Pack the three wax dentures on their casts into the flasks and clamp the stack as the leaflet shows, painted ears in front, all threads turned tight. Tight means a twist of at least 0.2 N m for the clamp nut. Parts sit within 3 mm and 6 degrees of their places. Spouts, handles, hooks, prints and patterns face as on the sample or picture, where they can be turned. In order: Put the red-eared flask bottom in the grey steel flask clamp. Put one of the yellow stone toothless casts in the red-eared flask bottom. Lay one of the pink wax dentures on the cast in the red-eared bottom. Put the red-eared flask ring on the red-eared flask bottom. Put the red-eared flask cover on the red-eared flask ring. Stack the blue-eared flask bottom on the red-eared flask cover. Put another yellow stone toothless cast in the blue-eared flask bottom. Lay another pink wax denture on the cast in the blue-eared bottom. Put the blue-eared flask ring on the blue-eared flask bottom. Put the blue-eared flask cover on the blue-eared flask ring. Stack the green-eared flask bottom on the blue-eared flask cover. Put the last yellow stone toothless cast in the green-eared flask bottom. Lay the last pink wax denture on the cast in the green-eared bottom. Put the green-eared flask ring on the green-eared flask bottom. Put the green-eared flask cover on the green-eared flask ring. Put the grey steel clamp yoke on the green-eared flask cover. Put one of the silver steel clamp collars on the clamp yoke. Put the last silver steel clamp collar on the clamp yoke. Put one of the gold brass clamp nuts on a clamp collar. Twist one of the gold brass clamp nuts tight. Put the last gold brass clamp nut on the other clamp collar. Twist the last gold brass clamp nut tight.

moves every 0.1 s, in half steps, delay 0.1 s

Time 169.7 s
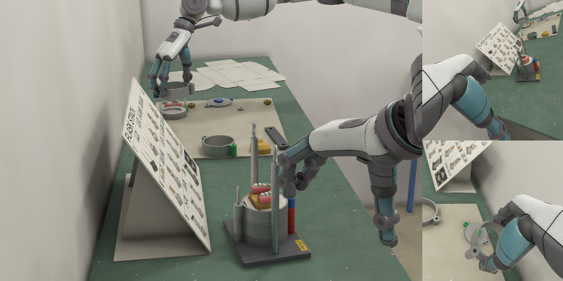C521 R471615667499600501434500425084t522508654i530613657m505611655e596550707 L542590420497597523568519429119t522514652i530370654m506370654e669547378

R521478432498462498500
R520480436500460500500
R520482440500460500500
R520484442498462498500
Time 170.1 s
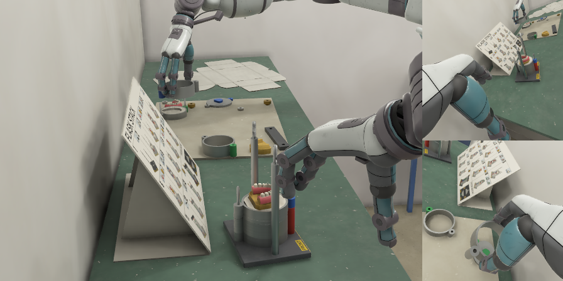C521 R475610653498600501458500409084t522508654i530613657m505611655e592549705 L541590420497597522568519429119t522514652i530370654m506370654e669547378

R520484440498462498500e472490481
R518484440500462498500
R518484440500462498500
R520486442500462498500
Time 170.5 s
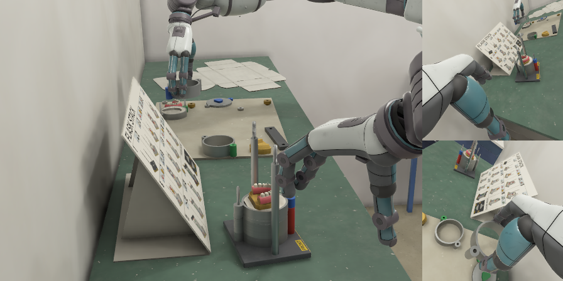C521 R479607640498600500484500401084t522508654i530613657m505611655e586548701 L541590420497597522568519429119t522514652i530370654m506370654e669547378

R518482442500462500500
R518482442500462500500e463490471
R518482440500462498500e461488468
R518482440500462498500e463490467
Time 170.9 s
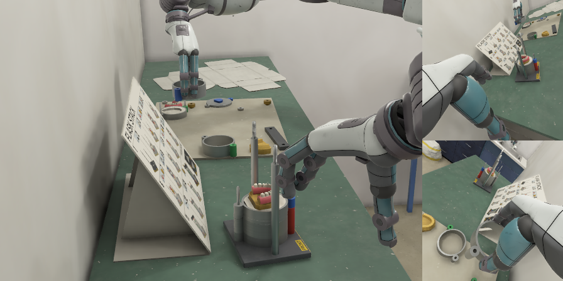C521 R483604628498600500512500401084t522508654i530613657m505611655e580547696 L541590420497597522568519429119t522514652i530370654m506370654e669547378

R520484440500462500500e463492467
R520482442500462500500e465492467
R518482442500462498500e466492465
R518482442500462498500e460492460
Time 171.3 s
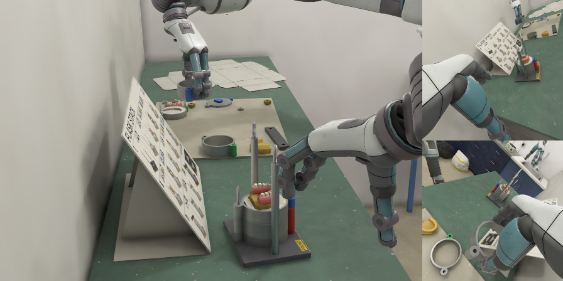C521 R487600615498600500540500408084t522508654i530613657m505611655e572545690 L541590420497597522568519429119t522514652i530370654m506370654e669547378

R518482440500462500500e462490460
R520486440500464500500e462494460
R518480440500464500500e464490457
R518484442502462498500e463492453
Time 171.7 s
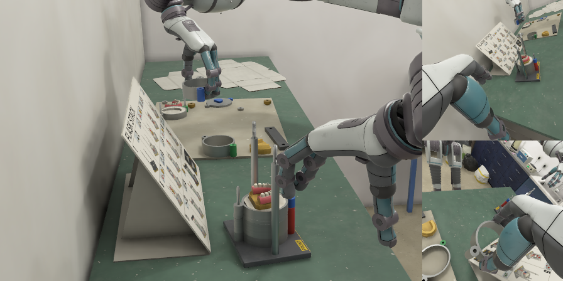C521 R491597603498600499564500423084t522508654i530613657m505611655e565543682 L541590420497597522568519429119t522514652i530370654m506370654e669547378

R518480442500462500500e465486453
R520484442500462500500e467486453
R518482442500462500500e469488453
R520484440502462500500e467488447
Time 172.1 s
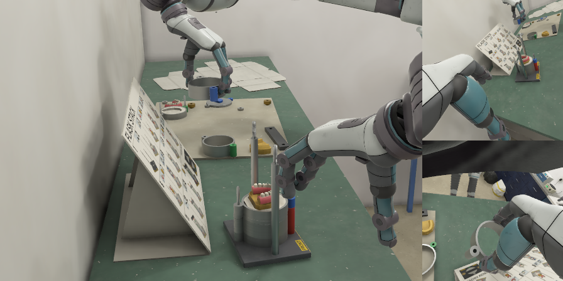C521 R496593590498600499583501444084t522508654i530613657m505611655e557541672 L541590420497597522568519429119t522514652i530370654m506370654e669547378

R520484440502462498500e466494445
R518480440500462500500e468490445
R518484442500462500500e470490445
R518482442500462500500e472486442
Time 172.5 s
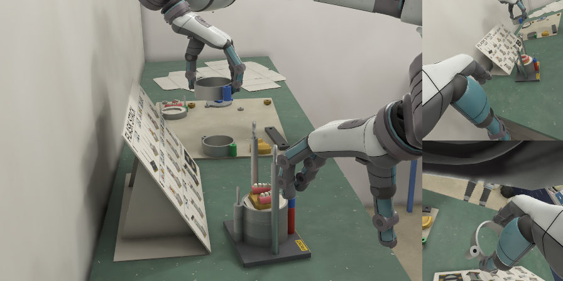C521 R499590578499600499595501469084t522508654i530613657m505611655e550539661 L541590420497597522568519429119t522514652i530370654m506370654e669547378

R520482442500464500500e474484442
R520482440500464500500e476488442
R520484440502462500500t499531496i498490501m502483498e476488436
R520484440502462500500e480478436
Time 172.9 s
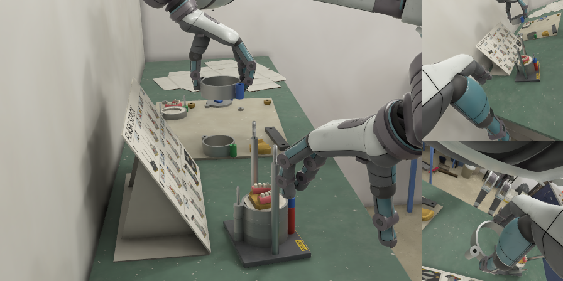C521 R504586565499600498600501496084t522508654i530613657m505611655e545536649 L541590420497597522568519429119t522514652i530370654m506370654e669547378

R520484440500462500500e486456435
R520488440500462498500e493440432 Le500498500
R520482440500462500500e497440432
R520492440500462500500e497450428
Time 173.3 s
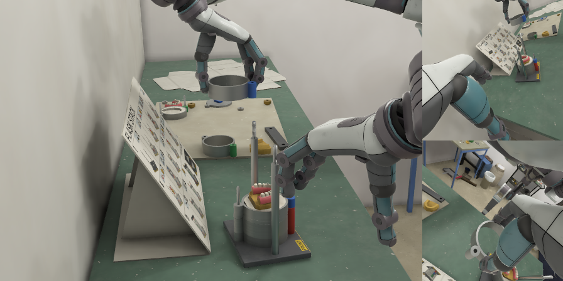C521 R508582552500600499597500525084t522508653i529614657m506611655e542528635 L541590420497597522568519429119t522514652i530370654m506370654e669547378

R520490438500462500500e499458432
R522484434500462500500e497468426
R525492429500464500500e493488424
R526492417500464502500e496486418
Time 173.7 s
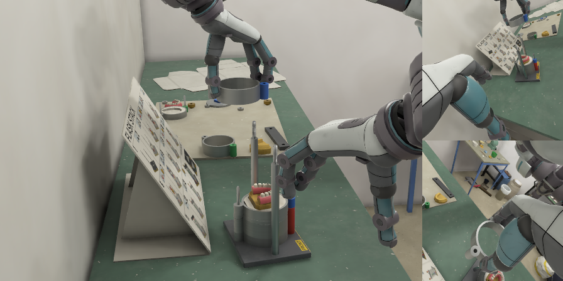C521 R512581539501600499586500551084t522508653i529614657m506611655e541519620 L541590420497597522568518429119t522514652i530370654m506370654e669547378

R531492407500464502500e501480407
R534498398500470502500e504482401
R534512398500478500500e505496405
R528532415500486500500e500514422
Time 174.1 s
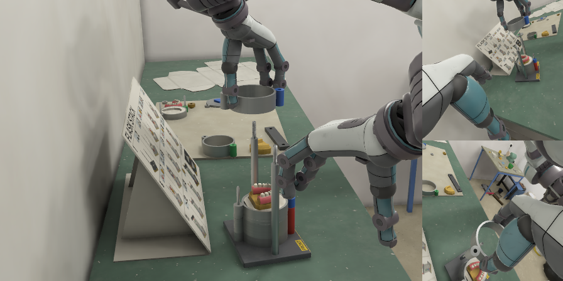C521 R519580519500600499572501570084t522508653i529614657m506611655e541516601 L542590420497597522568518429119t522514652i530370654m506370654e669547378

R520558438e496526440
R511584469498498500500e489542471
R503600492e485550489
R500602502e484554498
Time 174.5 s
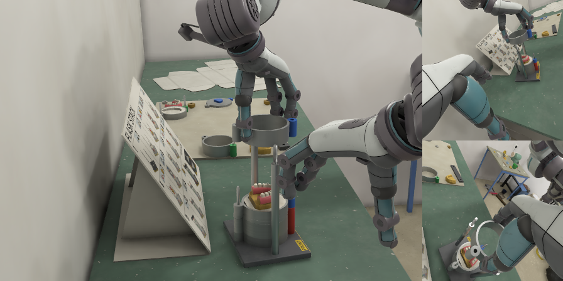C521 R523594507500600499568500573084t522508653i529614657m506611655e540521587 L541590420497597523568519429119t522514652i530370654m506370654e669547378

R498588502e488544499
R500566500e492534499
R502540500
R500514500
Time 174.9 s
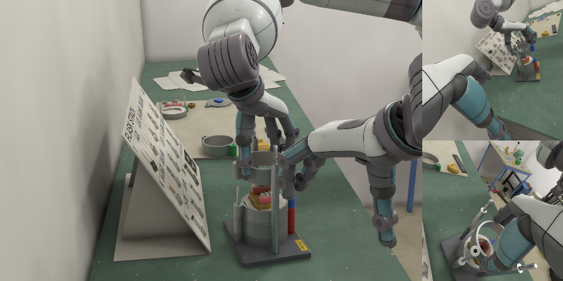C521 R522611507500600499568501573084t522508653i529614657m506611655e538531586 L541590420497597522568519429119t522514652i530370654m506370654e669548378

hold
hold
hold
R500504498
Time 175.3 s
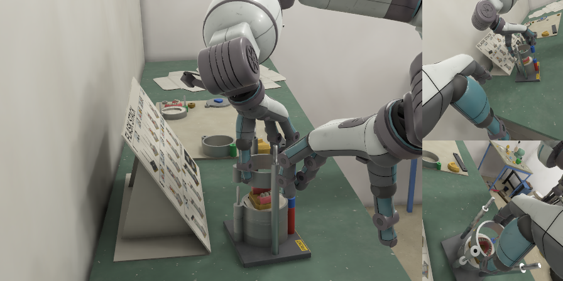C521 R522612507500600499568501573084t522508653i529614657m506611655e537533586 L541590420497597522568519429119t522514652i530370654m506370654e669548378

R500510496498498498500
R500516496498496496500
R498516498
R498518500
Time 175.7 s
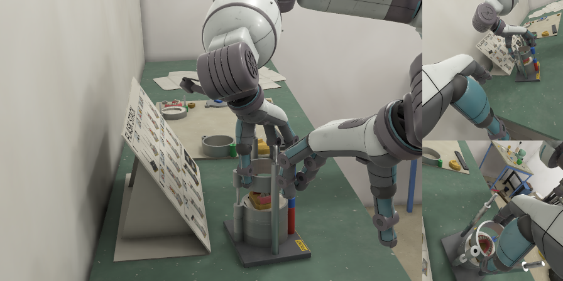C521 R522615507502600498567501574084t522508653i529614657m506611655e537535586 L541590420497597522568519429119t522514652i530370654m506370654e669548378

R500520500
R502524500e500508498
R502526500
R500524500
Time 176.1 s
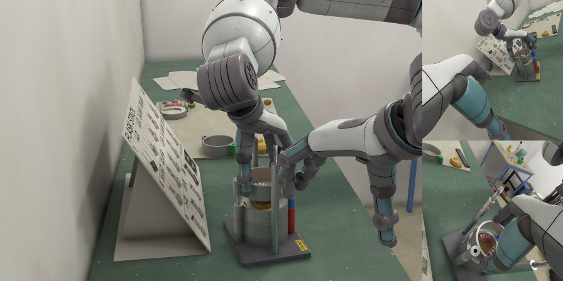C521 R522619507502600498567501574084t522508653i529614657m506611655e537537586 L541590420497597523568519429119t522514652i530370654m506370654e669547378

R500528502e494530503
R498518500e494528503
R500512500e498514504
hold
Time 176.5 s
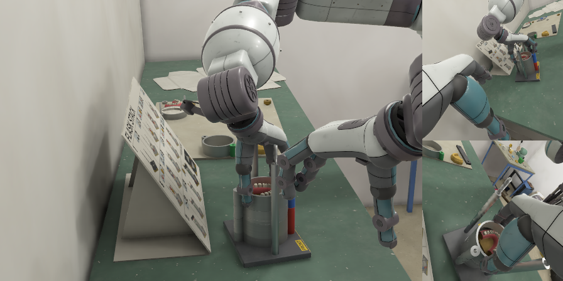C521 R522625507502600498567500574084t522509653i529614657m506611655e536542586 L541590420497597523568519429119t522514652i530370654m506370654e669547378

hold
hold
R500500500
Rt500523499i498492501m501486499
Rt500508500i499497500m501495500
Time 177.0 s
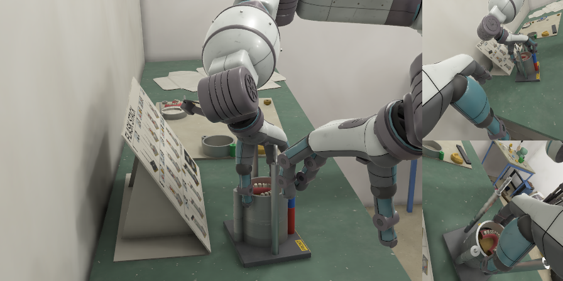C521 R522625507502600498567500574084t521508653i529614657m506611655e536542586 L541590420497597523568519429119t522514652i530370654m506370654e669547378

Rt500499500i501500500m500501500
Ri500501500
Rm500501500
Rt499500500i500501500m500501500
Rt500498500i500502500m500503500
Rt500494500i500507499m500506500
Rt500490500i500510497
Rt500493500i500510497
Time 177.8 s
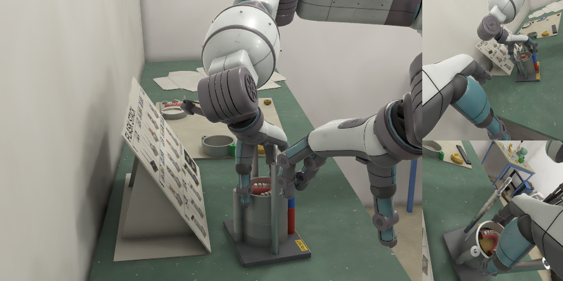C521 R522625507502600498567500574094t521504653i530620657m505616655e536542586 L541590420497597523568519429119t522514652i530370654m506370654e669547378

Ri500508498
hold
Rt500501500
hold
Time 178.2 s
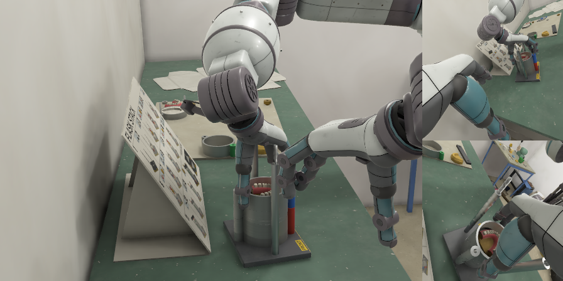C521 R522625507502600498567501574107t521496653i530628654m505619655e536542586 L541590420497597523568519429119t522514652i530370654m506370654e669547378

Ri500499500
hold
R500498500i500498501
R500488500i500498501
R500474500i500497501
R500448500i500497500e505468506
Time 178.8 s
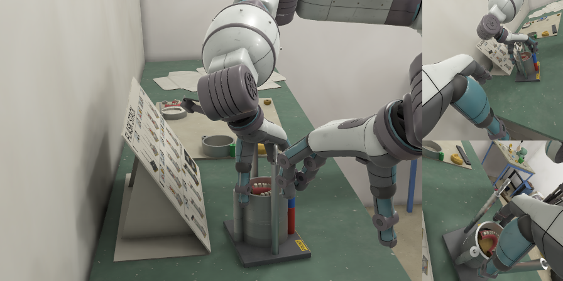C521 R522623507502600498567501574105t521497653i530626655m505619655e536542586 L541590420497597523568519429119t522514652i530370654m506370654e669547378

R500422500i500497500e507454505
R500402500e509448507
R500396500i500498500e509450505
R498398500i500498500e513448505
